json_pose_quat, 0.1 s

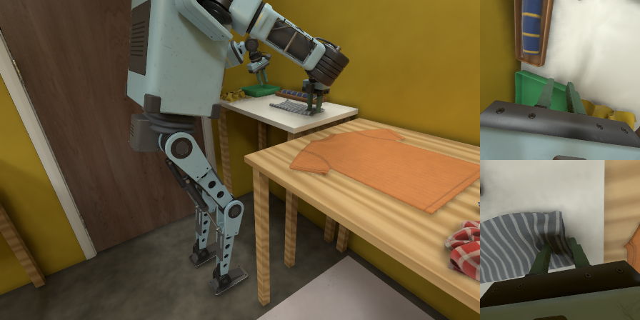R 496 -166 820, 0 2 -100, -1 -100 -2, 37. L 525 231 894, 34 0 -94, -94 2 -34, 25. Base. Camera -351 -909 1127, 46 77 -44, 84 -54 -6
{"right": {"position": [0.496, -0.166, 0.820], "rotation": [0.010, -1.000, 0.005, 0.000], "gripper": 0.037}, "left": {"position": [0.525, 0.231, 0.894], "rotation": [0.121, -0.691, 0.703, -0.122], "gripper": 0.025}, "base": [0.000, 0.000, 0.000]}

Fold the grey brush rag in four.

{"right": {"position": [0.497, -0.164, 0.813], "rotation": [0.012, -1.000, 0.005, 0.000]}}
